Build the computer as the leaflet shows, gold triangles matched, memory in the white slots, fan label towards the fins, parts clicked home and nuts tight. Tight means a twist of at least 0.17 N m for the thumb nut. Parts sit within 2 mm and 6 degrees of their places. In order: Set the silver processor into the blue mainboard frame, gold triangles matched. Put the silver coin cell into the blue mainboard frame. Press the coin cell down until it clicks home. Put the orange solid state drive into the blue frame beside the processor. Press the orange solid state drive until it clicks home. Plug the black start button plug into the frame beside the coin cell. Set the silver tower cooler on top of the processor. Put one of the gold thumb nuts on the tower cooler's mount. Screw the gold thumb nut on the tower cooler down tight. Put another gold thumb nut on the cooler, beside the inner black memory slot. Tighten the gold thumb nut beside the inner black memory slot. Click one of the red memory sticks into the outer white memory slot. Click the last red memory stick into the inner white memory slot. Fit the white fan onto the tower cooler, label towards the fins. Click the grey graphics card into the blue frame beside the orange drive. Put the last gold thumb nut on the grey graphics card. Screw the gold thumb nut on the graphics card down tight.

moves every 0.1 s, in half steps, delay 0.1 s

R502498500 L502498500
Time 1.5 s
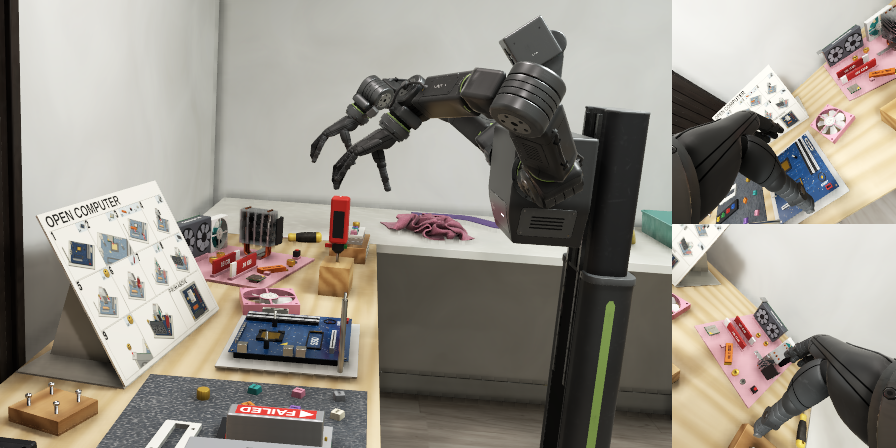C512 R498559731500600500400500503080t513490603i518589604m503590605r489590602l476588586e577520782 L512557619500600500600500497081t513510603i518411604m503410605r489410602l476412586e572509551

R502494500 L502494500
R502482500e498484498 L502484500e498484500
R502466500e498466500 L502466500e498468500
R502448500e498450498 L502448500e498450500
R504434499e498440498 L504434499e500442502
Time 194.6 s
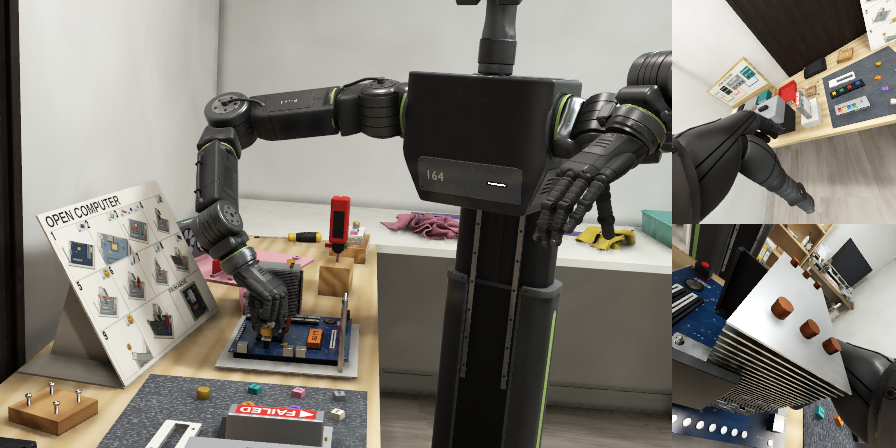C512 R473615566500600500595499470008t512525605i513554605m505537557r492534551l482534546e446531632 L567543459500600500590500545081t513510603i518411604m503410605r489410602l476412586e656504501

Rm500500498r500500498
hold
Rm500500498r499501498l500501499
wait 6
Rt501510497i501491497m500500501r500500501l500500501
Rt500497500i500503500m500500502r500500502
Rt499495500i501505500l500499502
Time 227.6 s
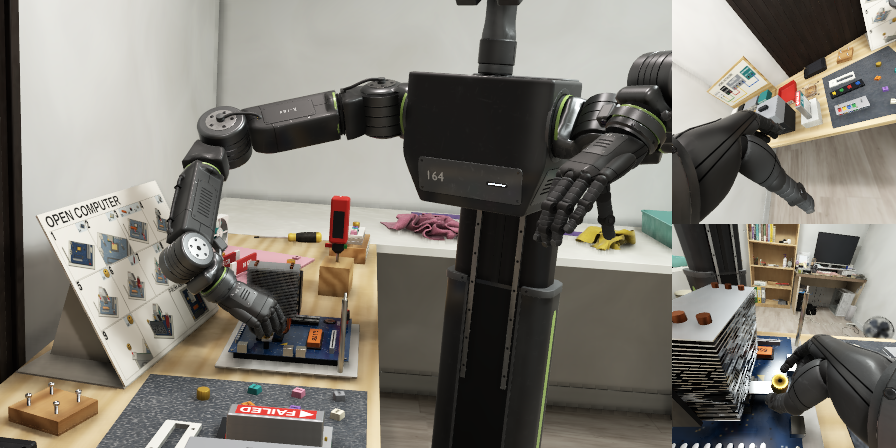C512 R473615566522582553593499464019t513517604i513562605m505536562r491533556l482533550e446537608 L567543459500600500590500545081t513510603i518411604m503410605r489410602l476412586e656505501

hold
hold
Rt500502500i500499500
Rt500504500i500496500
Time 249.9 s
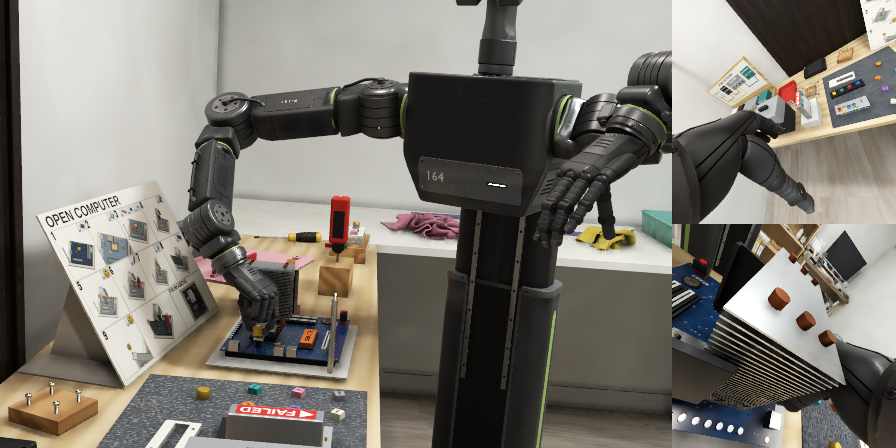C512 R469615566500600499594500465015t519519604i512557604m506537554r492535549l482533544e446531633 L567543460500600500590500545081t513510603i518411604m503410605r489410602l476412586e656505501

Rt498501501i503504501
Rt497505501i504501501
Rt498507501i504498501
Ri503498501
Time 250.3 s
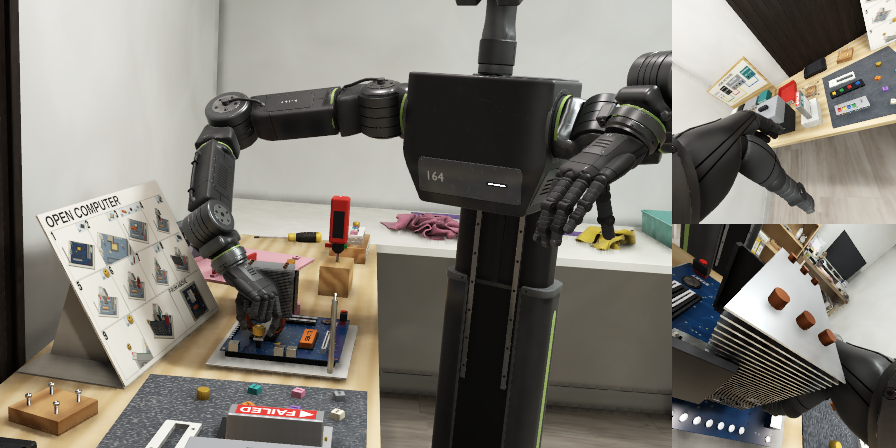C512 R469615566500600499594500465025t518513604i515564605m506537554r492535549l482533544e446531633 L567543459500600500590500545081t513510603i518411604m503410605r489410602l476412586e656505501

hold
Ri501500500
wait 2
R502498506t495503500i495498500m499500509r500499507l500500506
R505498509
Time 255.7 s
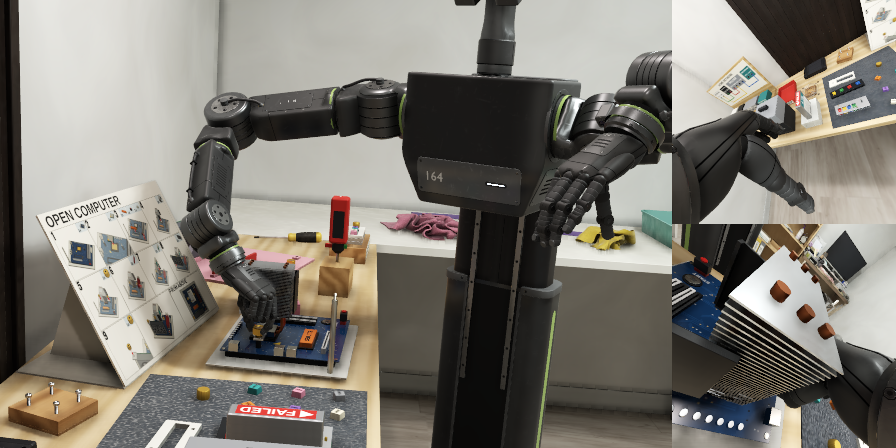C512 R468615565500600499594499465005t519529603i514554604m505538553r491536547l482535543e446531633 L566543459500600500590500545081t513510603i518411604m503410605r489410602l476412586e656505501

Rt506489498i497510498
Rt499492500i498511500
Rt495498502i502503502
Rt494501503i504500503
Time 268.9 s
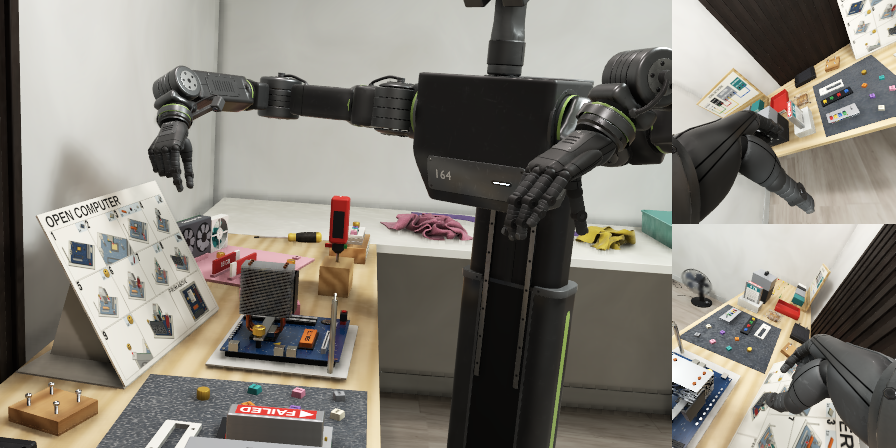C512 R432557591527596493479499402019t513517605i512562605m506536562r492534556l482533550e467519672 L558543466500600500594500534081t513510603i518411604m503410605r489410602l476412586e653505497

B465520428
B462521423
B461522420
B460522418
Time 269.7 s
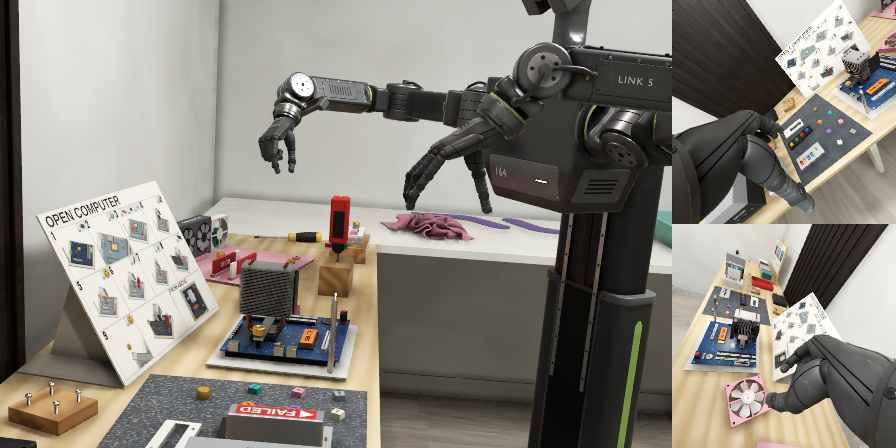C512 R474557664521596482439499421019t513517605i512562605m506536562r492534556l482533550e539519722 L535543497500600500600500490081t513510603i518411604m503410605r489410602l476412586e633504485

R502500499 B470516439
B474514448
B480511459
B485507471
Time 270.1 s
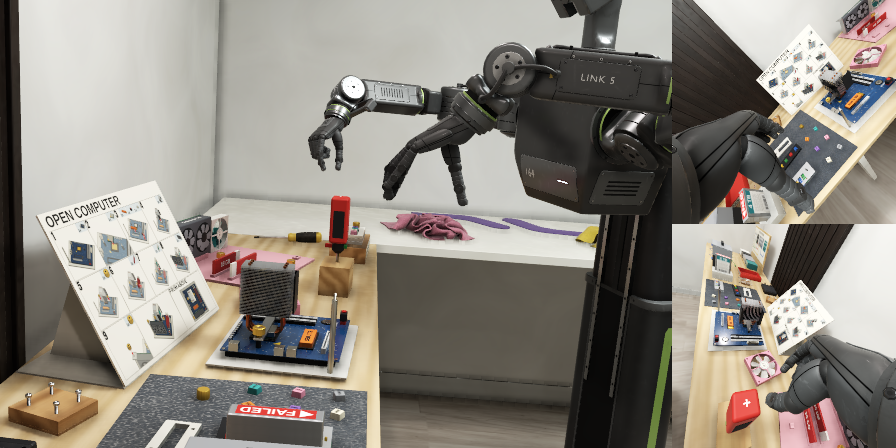C512 R498557685518596479427499432019t513517605i512562605m506536562r492534556l482533550e574519733 L530543511500600500597500474081t513510603i518411604m503410605r489410602l476412586e624504483

B492504483
hold
hold
hold
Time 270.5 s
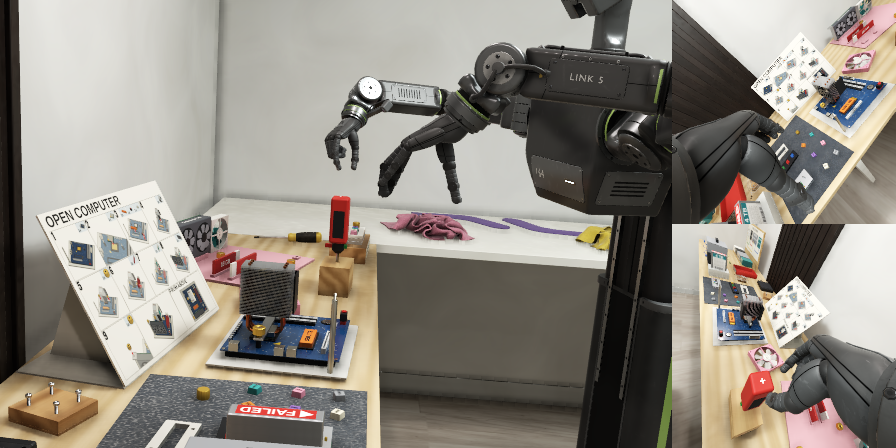C512 R505557690517596478424499435019t513517605i512562605m506536562r492534556l482533550e585519735 L529543514500600500595500470081t513510603i518411604m503410605r489410602l476412586e621504482

R502498500
hold
hold
hold
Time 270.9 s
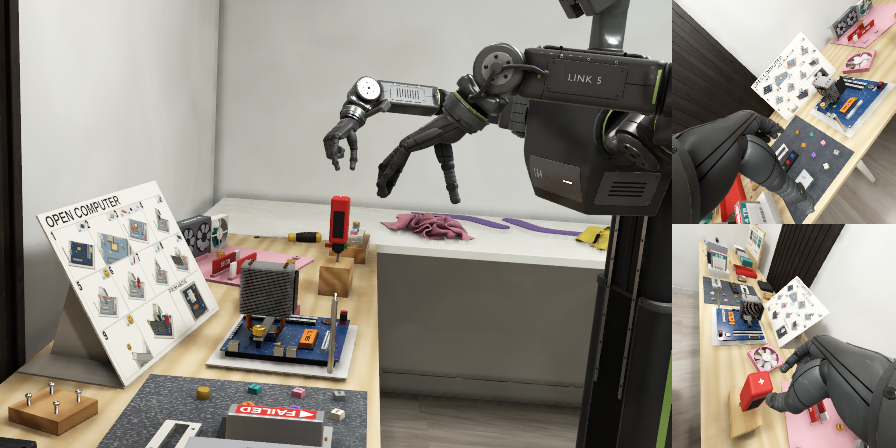C512 R505557690517596478424499435019t513517605i512562605m506536562r492534556l482533550e585519735 L528543514500600500595500470081t513510603i518411604m503410605r489410602l476412586e621504482

hold
R491496511502512502500t500499500i501501500
R481492524506528505500
R465490544511546507500i500501500
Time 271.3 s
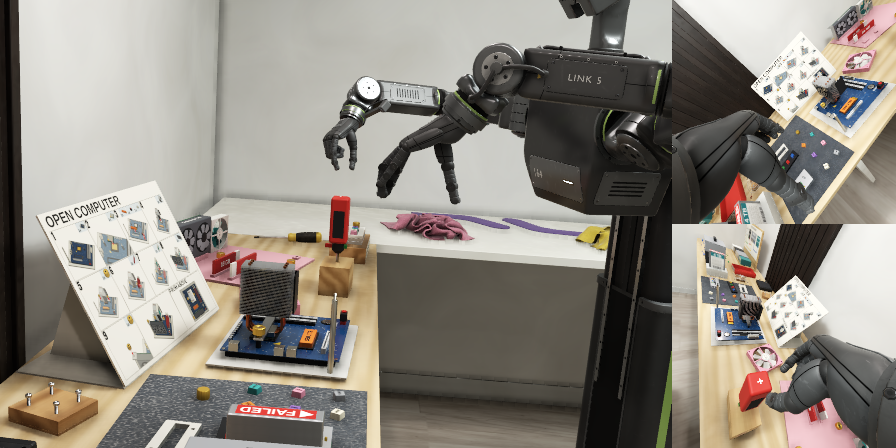C512 R504557691516596478422499437020t513517605i513562605m506536562r492534556l482533550e585519735 L528543514500600500595500470081t513510603i518411604m503410605r489410602l476412586e621504482

R449492561515562508500
R435504573517572508500
R426522580519576506500
R422546584519576506500
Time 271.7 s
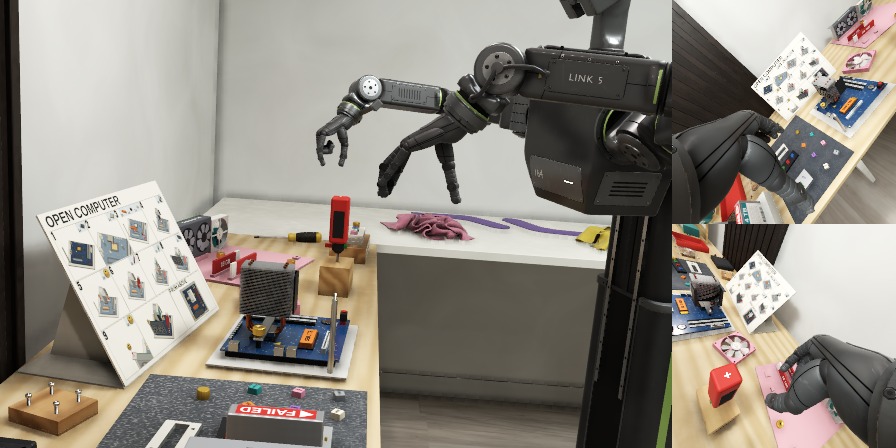C512 R495557700507598482406500465020t513516605i513563605m506536562r492534556l482533550e586519735 L528543514500600500595500470081t513510603i518411604m503410605r489410602l476412586e621504482

R422570582522576504500
R431598575520570502500
R440618564518562500500
R452634551516552500500
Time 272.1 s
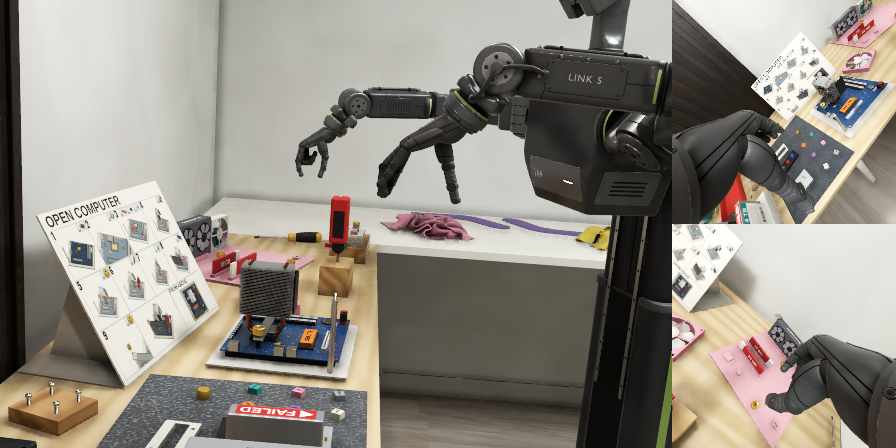C512 R483568713500600491400501504020t513516605i513563605m506536562r492534556l482533550e580519733 L528543514500600500595500470081t513510603i518411604m503410605r489410602l476412586e621504482

R461642540514544500500
R473650529512534499500
R481652522508528499500e436534464
R490642515506518501500e442532465
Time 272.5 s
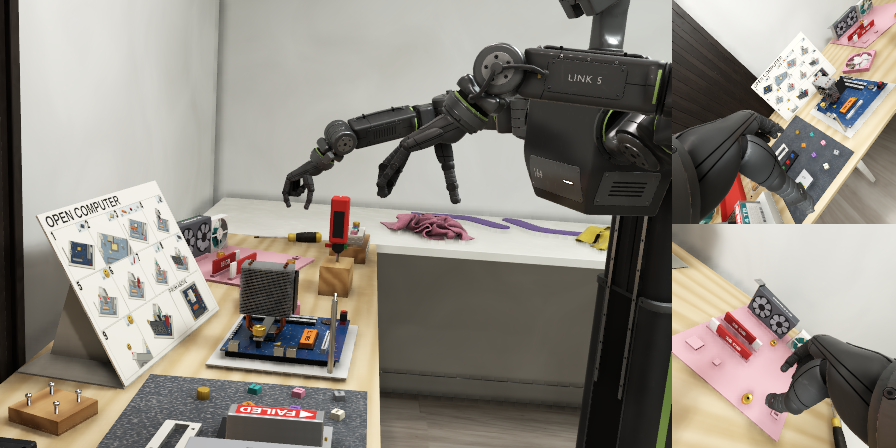C512 R476590720500600498404501528020t513516605i513563605m506536562r492534556l482533550e571523729 L528543514500600500595500470081t513510603i518411604m503410605r489410602l476412586e621504482

R495624509e453536468
R500600504e465534474
R502576502502502500500
R502546500
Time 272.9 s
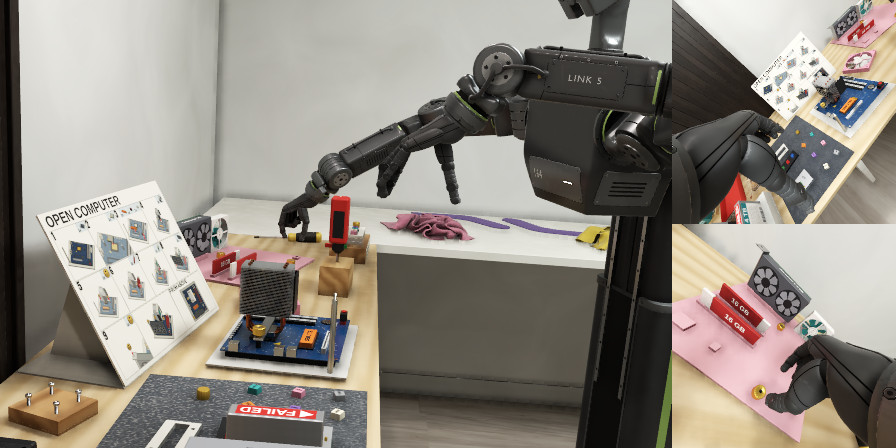C512 R475609721500600499406500533020t513516605i513563605m506536562r492534556l482533550e563528724 L528543514500600500595500470081t513510603i518411604m503410605r489410602l476412586e621505482

hold
hold
hold
hold
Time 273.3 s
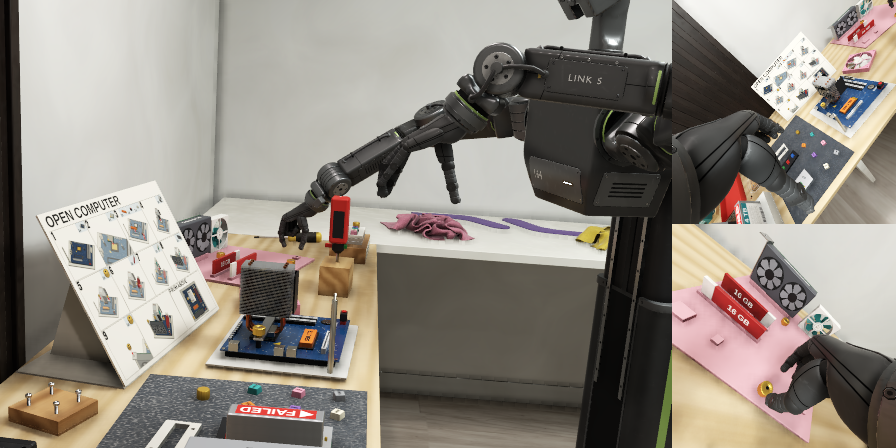C512 R475614721500600500406500534020t513516605i513563605m506536562r492534556l482533550e561531723 L528543514500600500595500470081t513510603i518411604m503410605r489410602l476412586e621505482

R502510502
R501522506
R501538508
R501546508
R500546504
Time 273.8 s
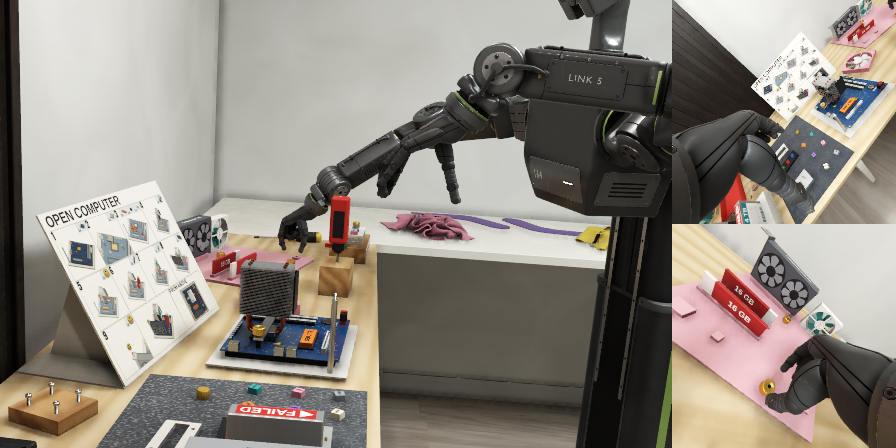C512 R475617722500600500406500534020t513516605i513563605m506536562r492534556l482533550e560532722 L528543514500600500595500470081t513510603i518411604m503410605r489410602l476412586e621505482

R502540502
R502530500
R502518500
R502510500
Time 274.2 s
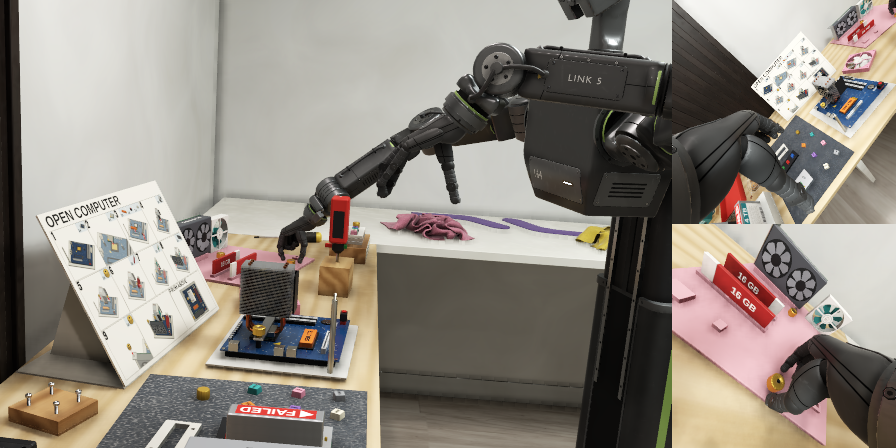C512 R475624723500600500406500534020t513516605i513563605m506536562r492534556l482533550e558536719 L528543514500600500595500470081t513510603i518411604m503410605r489410602l476412586e621505482

hold
hold
hold
Rt500504500i500497500
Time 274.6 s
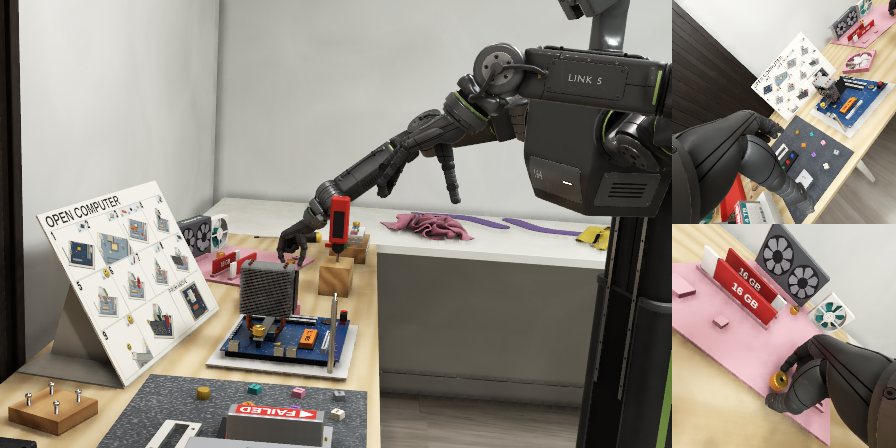C512 R475625723500600500406500534020t513516605i513563605m506536562r492534556l482533550e557537719 L528543514500600500595500470081t513510603i518411604m503410605r489410602l476412586e621505482

Rt500506500i500495500
Rt500506500i500495500
Rt500506500i500495500
Rt500505500i500495500
Rt500505500i500495500
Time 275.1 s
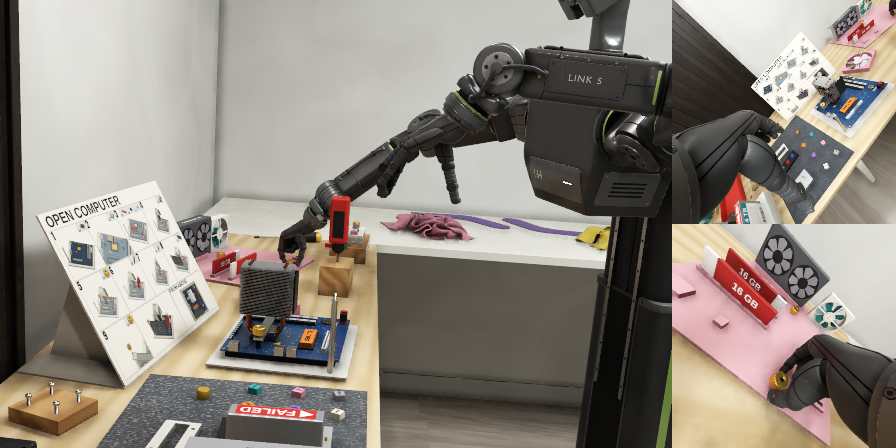C512 R475625723500600500406500534012t513522605i513558605m506536562r492534556l482533550e557537719 L528543514500600500595500470081t513510603i518411604m503410605r489410602l476412586e621505482

Rt500501500i500499500
Rt500507498i501494498m500500499r500500499l500500499
Rt501512496i502488496m500500497r500500497l500500498
Rt501516494i502485495
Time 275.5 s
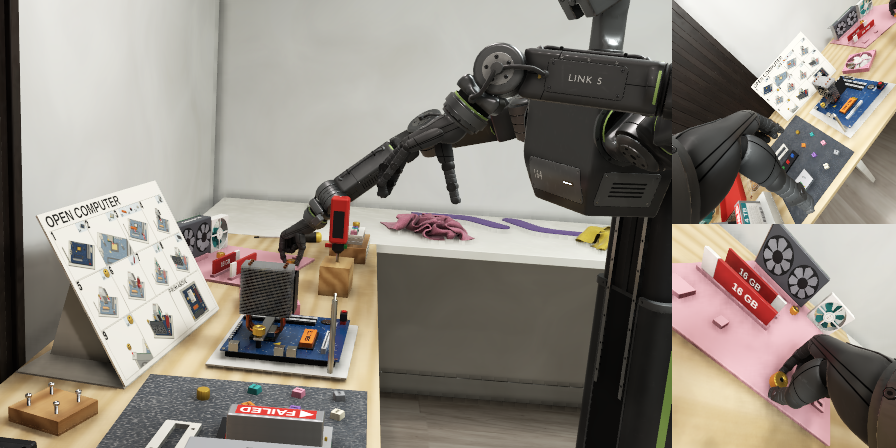C512 R475625723500600500406500534008t513525605i513556605m506536562r492534555l482533550e557537719 L528543514500600500595500470081t513510603i518411604m503410605r489410602l476412586e621505482

Rt501515495m500500497l501500498
Rm500500497r500500498l501500498
Ri502485496r500500498
Rm500500497r500500498l500500498
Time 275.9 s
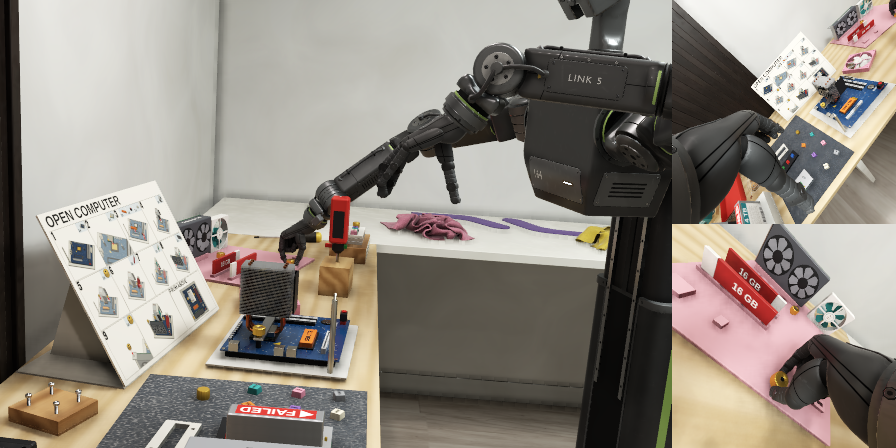C512 R475625723500600500406500534007t512526604i513555605m506536558r492534552l483533547e557537719 L528543514500600500595500470081t513510603i518411604m503410605r489410602l476412586e621505482

hold
Rm500500497r500500498l500500498
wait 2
R502492498t502514495m500501498r500501498l500501499
R502486498
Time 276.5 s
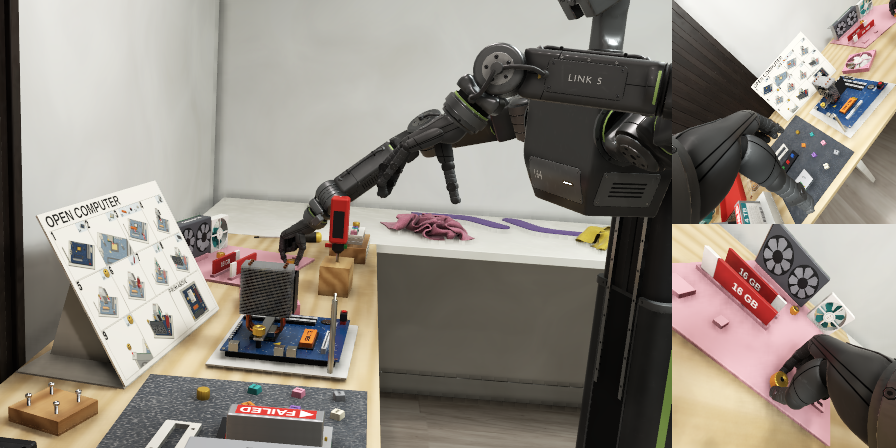C512 R475625723500600500406500534007t512526604i512555605m506536554r492533549l482533545e557537719 L528543514500600500595500470081t513510603i518411604m503410605r489410602l476412586e621505482

R502476498
R502466500
R502450500
R504432500r499501499l500501499
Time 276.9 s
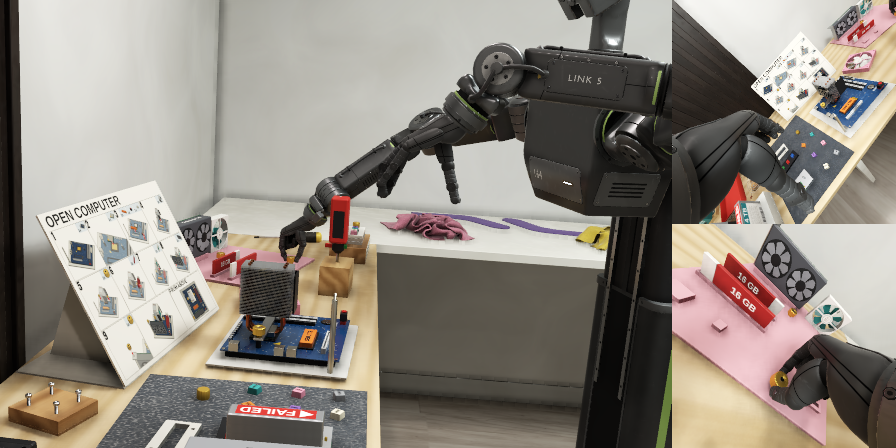C512 R475622723500600500406500534007t513526604i512555605m506537553r492534548l482534544e558535720 L528543514500600500595500470081t513510603i518411604m503410605r489410602l476412586e621505482

R504404498
R504380500
R504364500
R504364500e535454526
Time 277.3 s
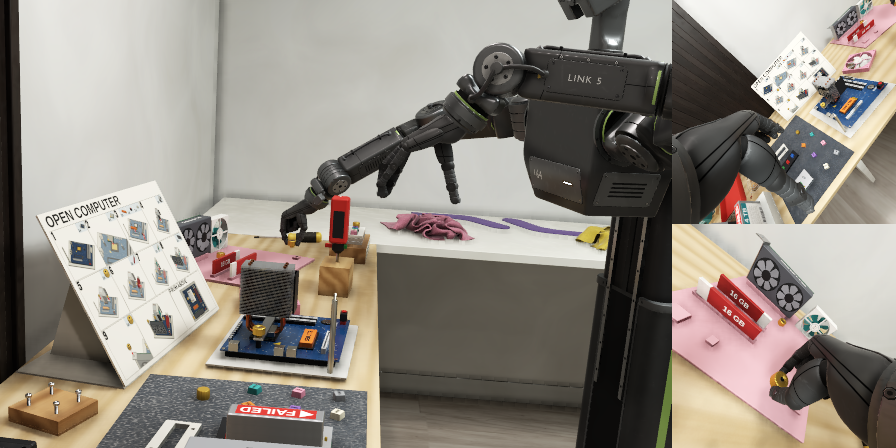C512 R475609723500600500406500534007t513526604i512555605m506537553r491535547l482535543e563530724 L528543514500600500595500470081t513510603i518411604m503410605r489410602l476412586e621505482

R504376498
R502396498
R502430500
hold
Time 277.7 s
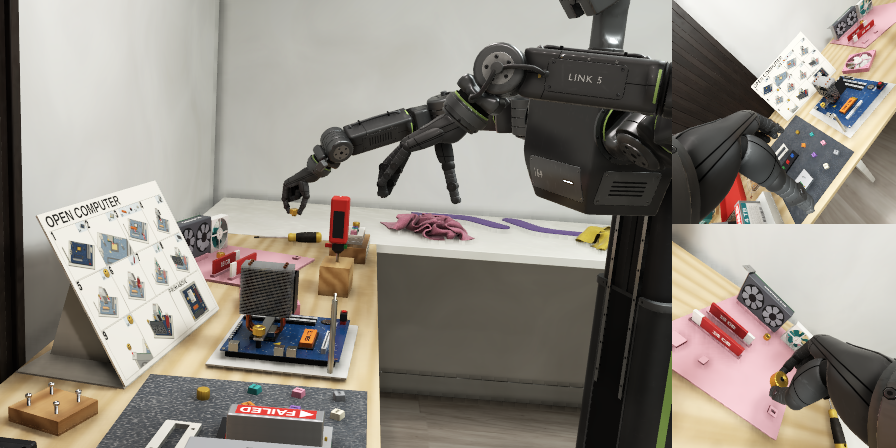C512 R475590723500600500406500534007t513526604i512555605m506537553r491535547l482535543e568523728 L528543514500600500595500470081t513510603i518411604m503410605r489410602l476412586e621504482

R502484500
hold
hold
hold
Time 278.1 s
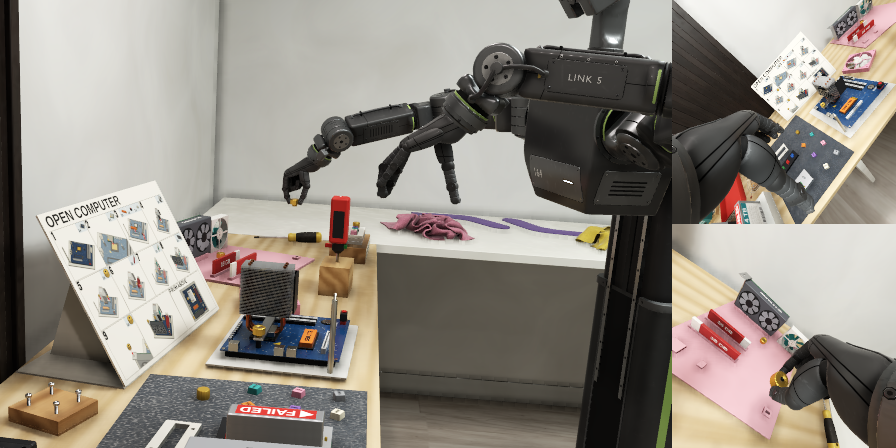C512 R475585723500600500406500534007t513526604i512555605m506537553r491535547l482535543e569522728 L528543514500600500595500470081t513510603i518411604m503410605r489410602l476412586e621504482

B501503505
B504511518
B508523536
B511533552
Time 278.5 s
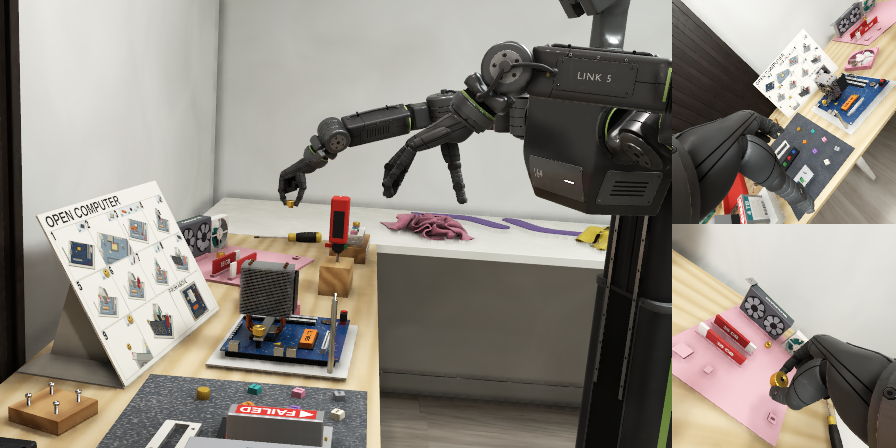C512 R471586716500600499405500531007t513526604i512555605m506537553r491535547l482535543e567522725 L531542510500600499596500473081t513510603i518411604m503410605r489410602l476412586e623504480

B512539562
B512541564
B511537558
B509528545
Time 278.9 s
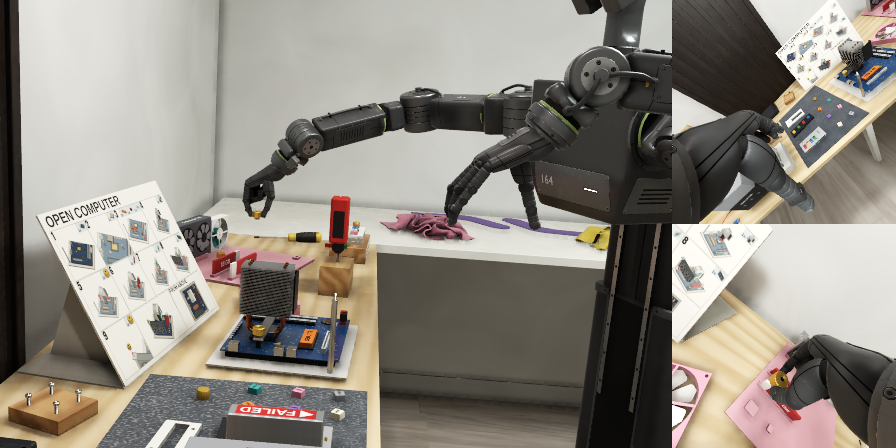C512 R455585667500600500401500514007t513526604i512555605m506537553r491535547l482535543e548522697 L550544474500600501600500490081t513510603i518411604m503410605r489410602l476412586e645505465

B505516527
hold
hold
hold
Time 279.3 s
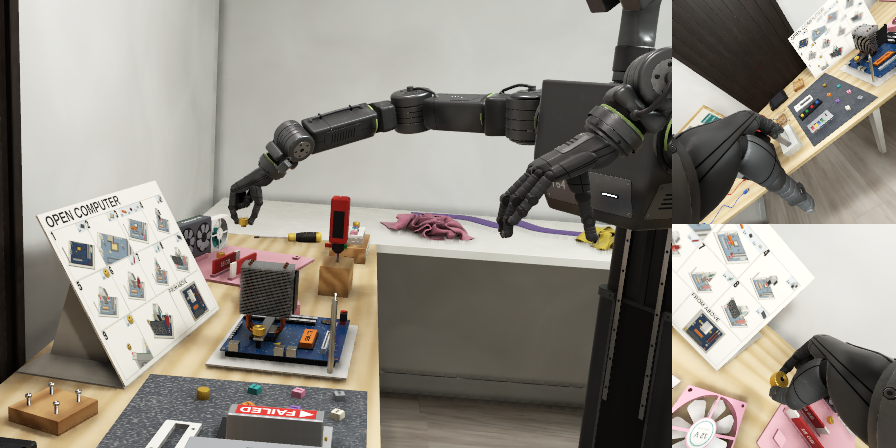C512 R451585650500600500400500507007t513526604i512555605m506537553r491535547l482535543e540522681 L559543463500600500600500497081t513510603i518411604m503410605r489410602l476412586e657504458

hold
hold
hold
hold
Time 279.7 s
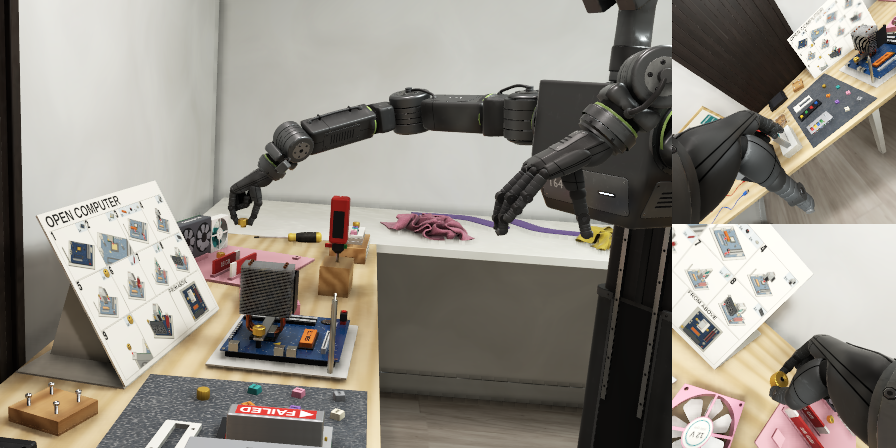C512 R451585650500600500400500507007t513526604i512555605m506537553r491535547l482535543e540522682 L559543464500600500600500497081t513510603i518411604m503410605r489410602l476412586e657504458

hold
hold
hold
hold
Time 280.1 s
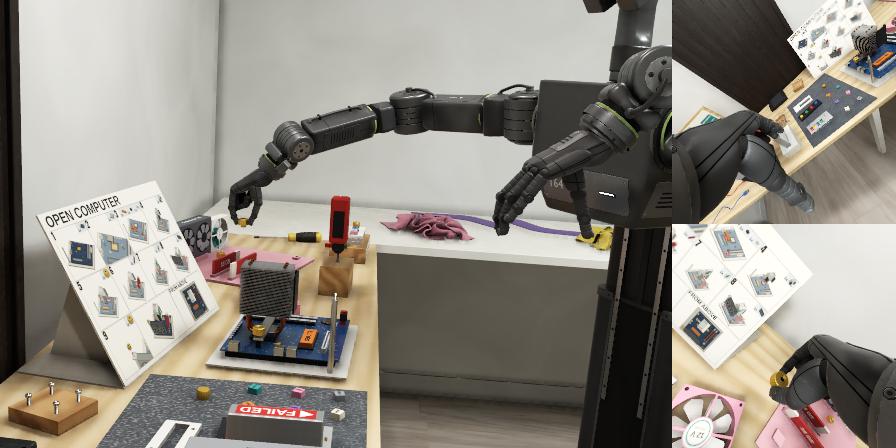C512 R451585651500600500400500507007t513526604i512555605m506537553r491535547l482535543e540522681 L559543464500600500600500497081t513510603i518411604m503410605r489410602l476412586e657504458

hold
R511498479500496500500t503514496i503485494r500501500
R521500453500494500500
R533502418500488500500
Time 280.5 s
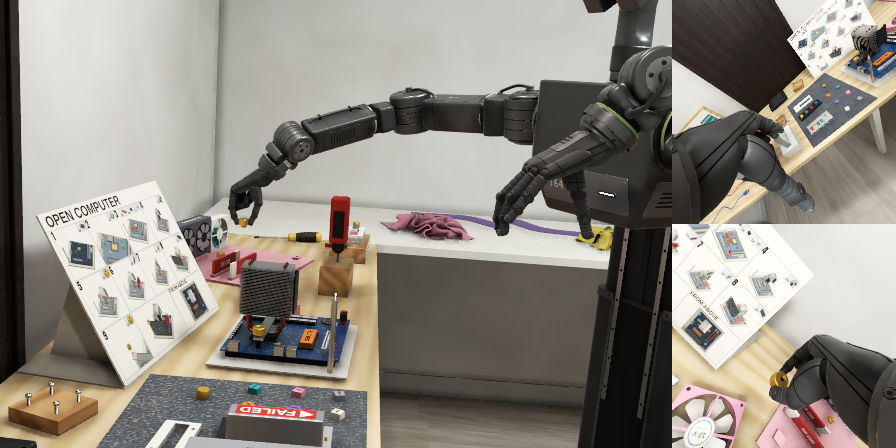C512 R452585649500600500400500507008t513526604i513554605m506537553r491535547l482535543e540522681 L559543464500600500600500497081t513510603i518411604m503410605r489410602l476412586e657504458

R541506394500486500500
R548508377500484500500
R551510370500484500500
R552512368500484500500t501516495i501487496
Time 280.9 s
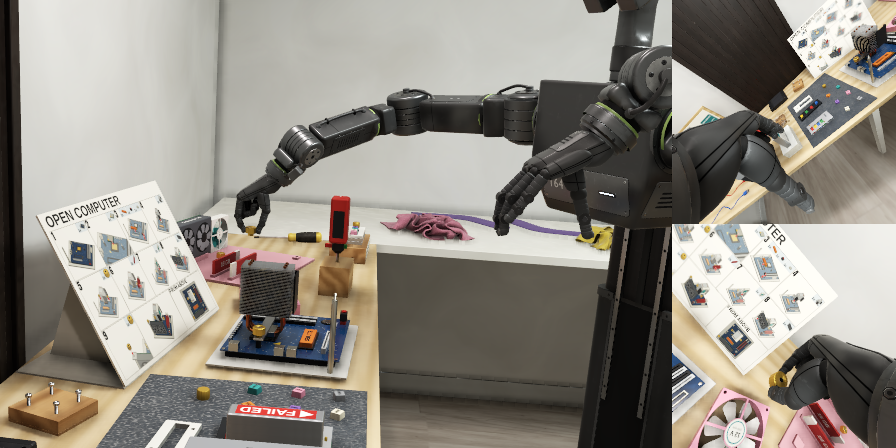C512 R458586633500600500400500499008t514525604i514554604m506537553r491536547l482535543e539523680 L559543464500600500600500497081t513510603i518411604m503410605r489410602l476412586e657504458

R552516368500486500500e462508456
R551522370498486499500e459508451
R550528371498484499500
R546534387500484500500
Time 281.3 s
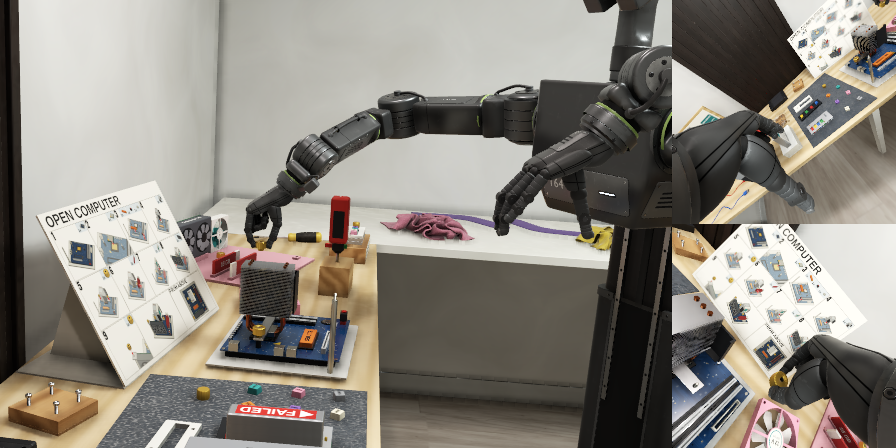C512 R465589612500600500400500491008t514525604i513554605m506537553r491536547l482535543e534524674 L559543464500600500600500497081t513510603i518411604m503410605r489410602l476412586e657504458

R539536404500486500500
R530540432500490500500
R521538454
R512528477
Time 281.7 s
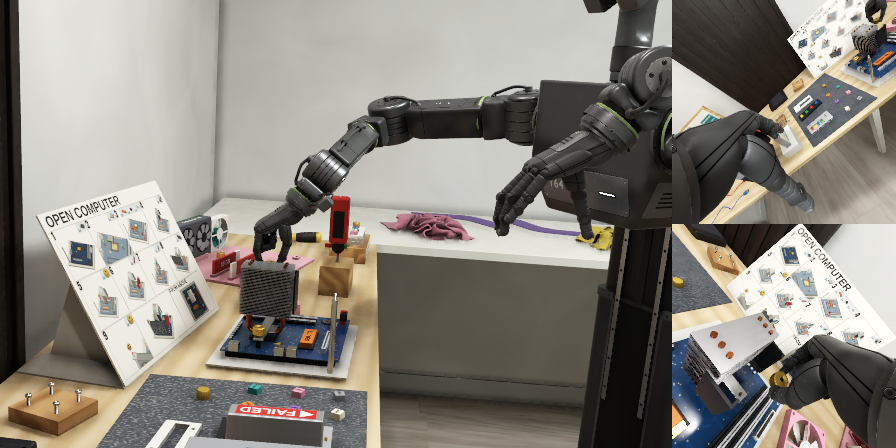C512 R471595597500600501401500484008t513526604i513554605m506537553r491536547l482535543e528527666 L559543464500600500600500497081t513510603i518411604m503410605r489410602l476412586e657504458

hold
hold
hold
hold
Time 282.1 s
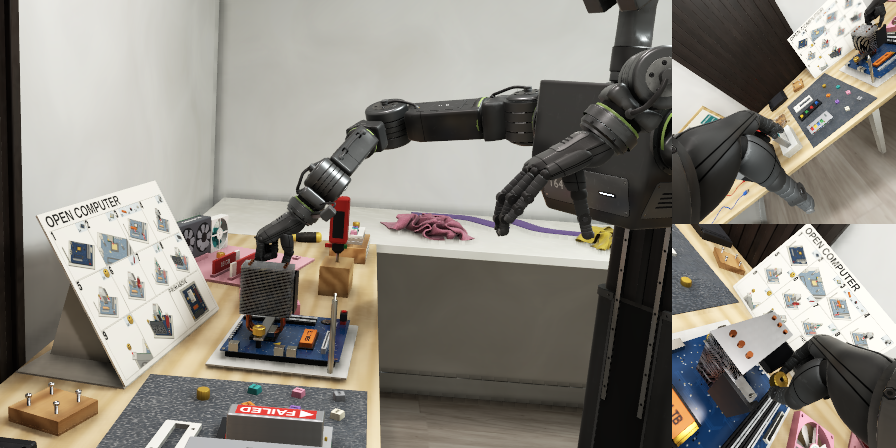C512 R472598595500600501401500483008t513526604i513554605m506537553r491536547l482535543e527529664 L559543464500600500600500497081t513510603i518411604m503410605r489410602l476412586e657504458

R505506504498500499500
R507512505496502498500
R507522505
R505528504
R503538503
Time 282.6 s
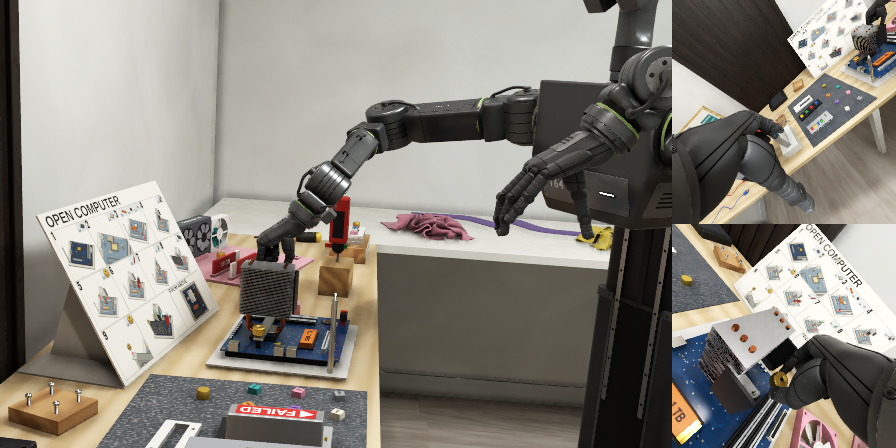C512 R472600596501600499401501484008t513526604i513554605m506537553r491536547l482535543e527530664 L559543464500600500600500497081t513510603i518411604m503410605r489410602l476412586e657504458

R502544501
R502544501
R502538501
R502524501t501514496
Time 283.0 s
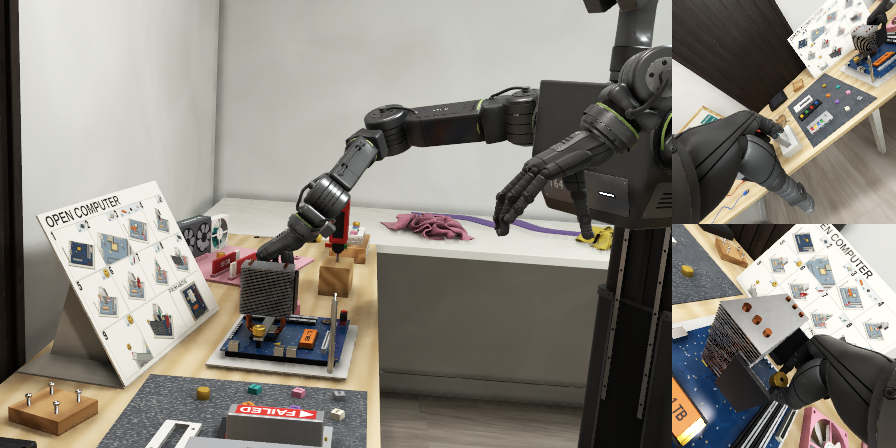C512 R473607596501600499401501484008t513526604i513554605m506537553r491536547l482535543e527533663 L559543464500600500600500497081t513510603i518411604m503410605r489410602l476412586e657504458

R502512501
hold
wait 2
R502500501
R502504501501500503500
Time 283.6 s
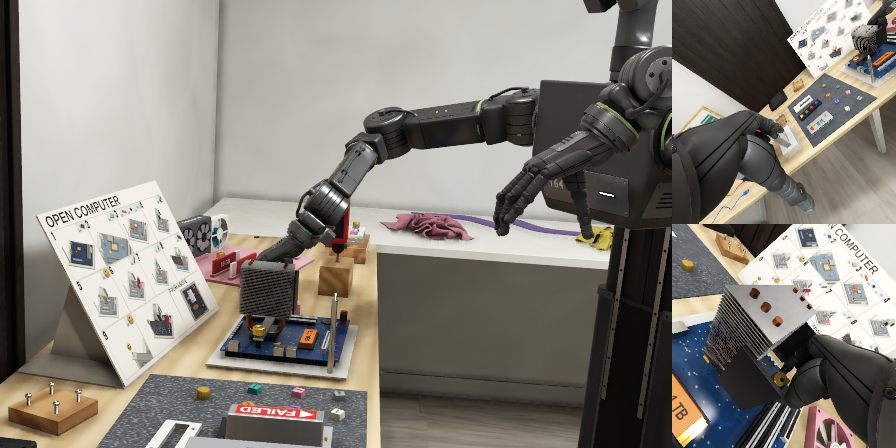C512 R473610596501600499401501484008t513525604i513554605m506537553r491536547l482535543e527534662 L559543464500600500600500497081t513510603i518411604m503410605r489410602l476412586e657504458

R502506501503500503500
R502508501
R502510501
R502512501e494500489
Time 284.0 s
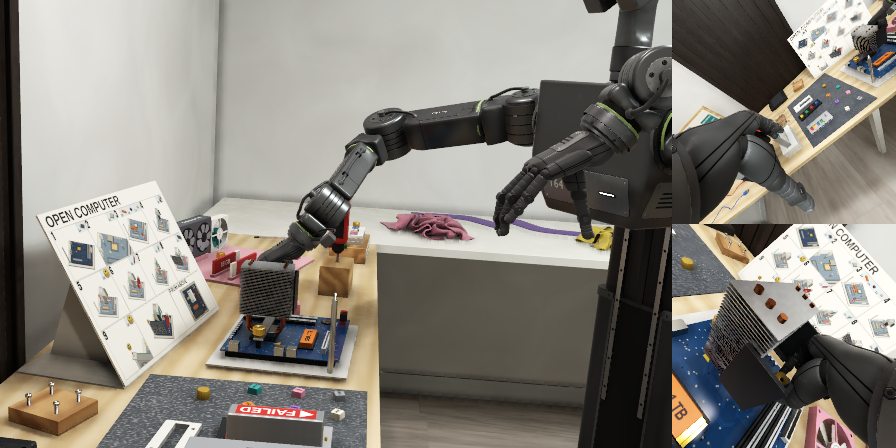C512 R473611596500600500401500484008t513525604i513554605m506537553r491536547l482535543e527535661 L559543464500600500600500497081t513510603i518411604m503410605r489410602l476412586e657504458

R502512501
R502510501
R502510501
R502510501
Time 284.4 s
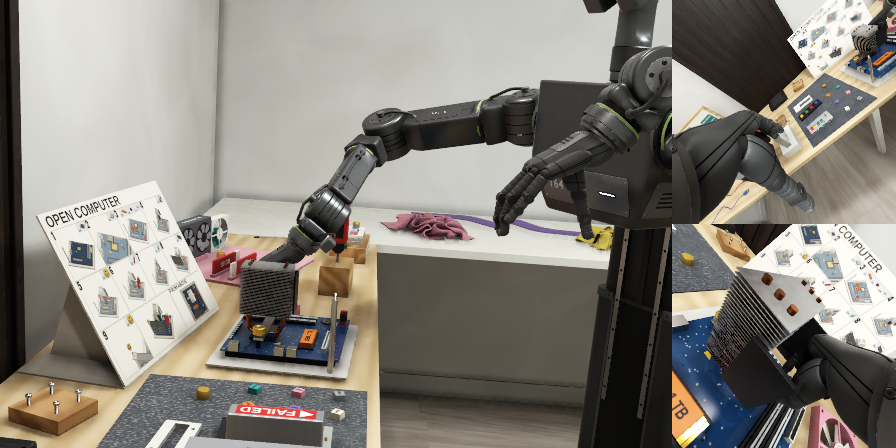C512 R473613596499600500401500484008t513525604i513554605m506537553r491536547l482535543e526535660 L559543464500600500600500497081t513510603i518411604m503410605r489410602l476412586e657504458

R502512501
R502510501
R502508501
hold
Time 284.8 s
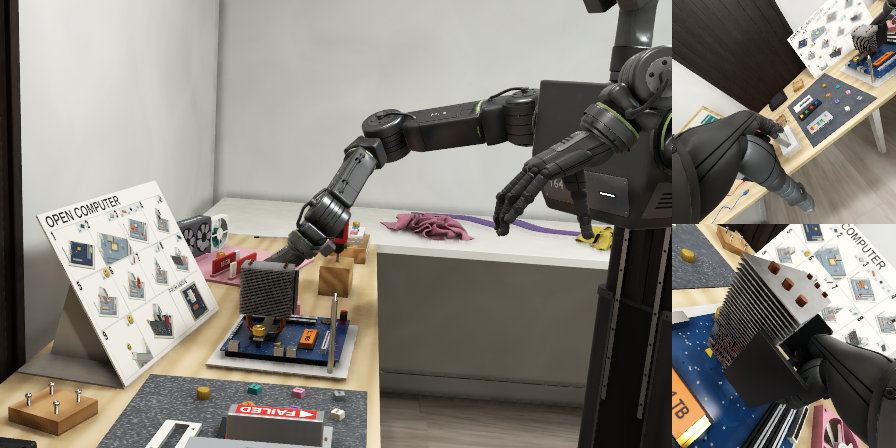C512 R473615596499600500401500484008t513525604i513554605m506537553r491536547l482535543e526536660 L559543464500600500600500497081t513510603i518411604m503410605r489410602l476412586e657504458

R502502501
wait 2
Rt500508498i501492498m500500501r500500501l500500501
Rt500496500i500504500m500500502
Rt499495500i501505500r500499502l500499502
Rt495497500i506503500m500500502r500499502
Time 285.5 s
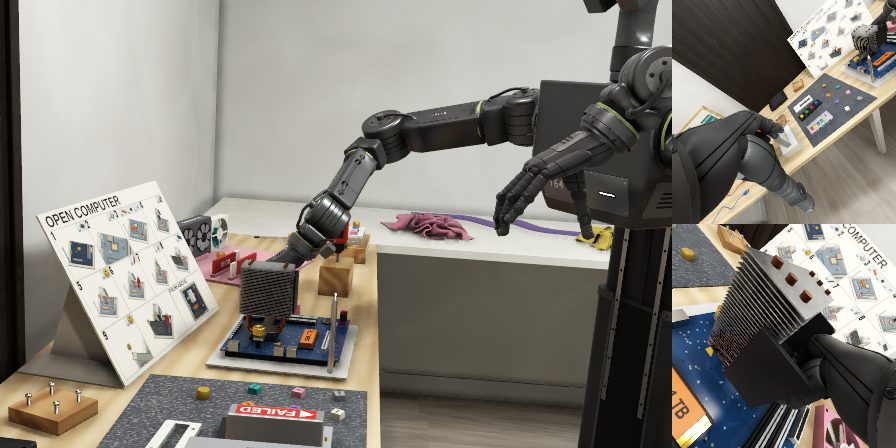C512 R473615596499600500401499484009t513525604i512555605m506537553r491536548l482535544e526536660 L559543464500600500600500497081t513510603i518411604m503410605r489410602l476412586e657504458

Rt489501500i510499500m500500502l501499502
Rt487505500i512495500r500500502
Rt491507500i508493500m500500502
Rt500510500i502491499l500500501
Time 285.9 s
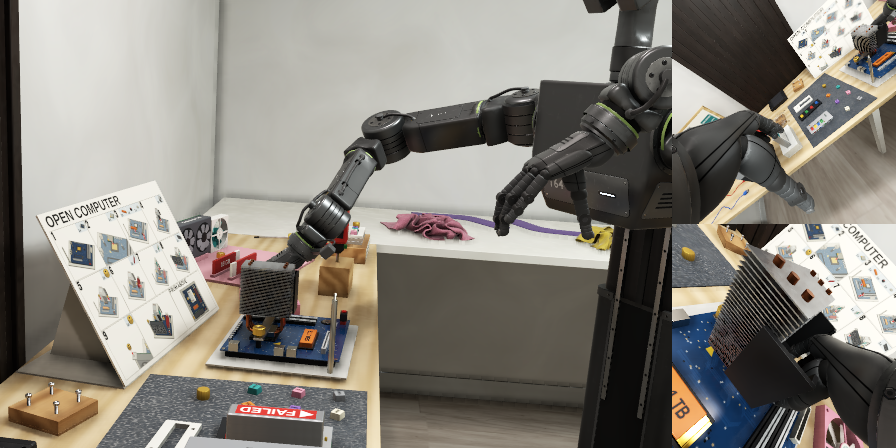C512 R473615596499600500401500484011t503523605i522557605m506537556r492535550l482533546e526536660 L559543464500600500600500497081t513510603i518411604m503410605r489410602l476412586e657504458

Rt508514499i495487497r500500501
Rt512516497i492485495
Rt513510498i494489496m500500501
Rt513509498
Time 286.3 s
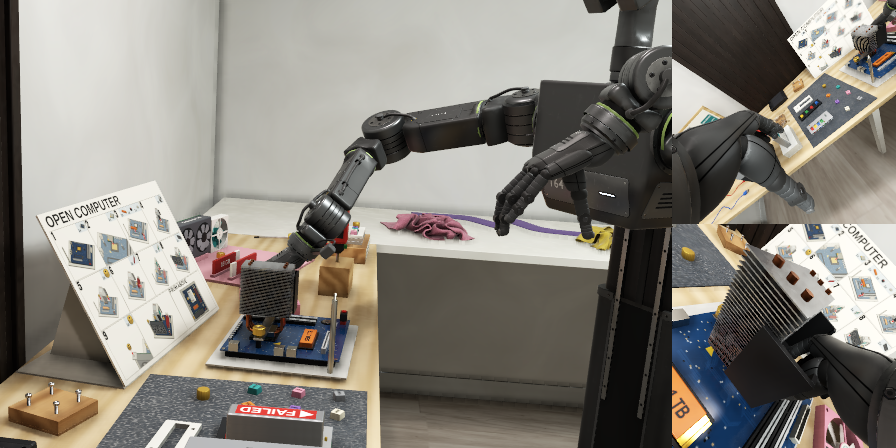C512 R473615596499600500401500484000t502531605i523550605m506537557r492535552l482533547e526536660 L559543464500600500600500497081t513510603i518411604m503410605r489410602l476412586e657504458

Rt513511497i496489495
Rt512512496i495488495
Rt512513495i494487494
Rt512515494r500500501
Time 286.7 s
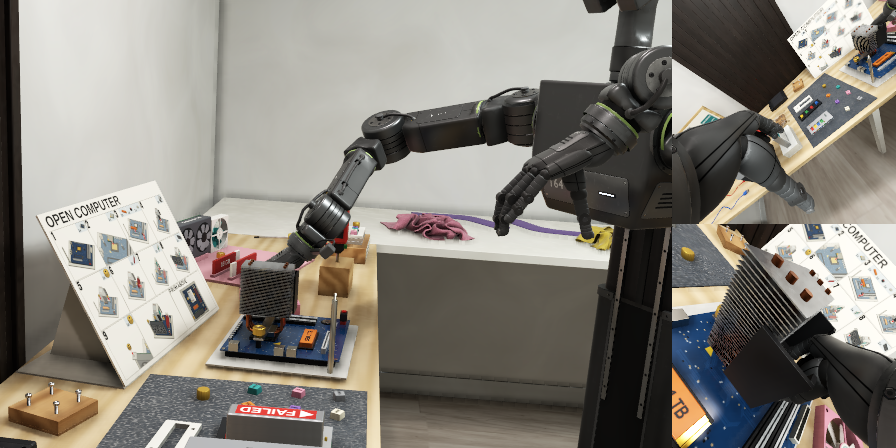C512 R472615596499600500401499484004t505528605i521552605m506537558r492535552l482533547e526536660 L559543464500600500600500497081t513510603i518411604m503410605r489410602l476412586e657504458

Rl501500501
hold
Ri500484495
Rt502499500i497501500
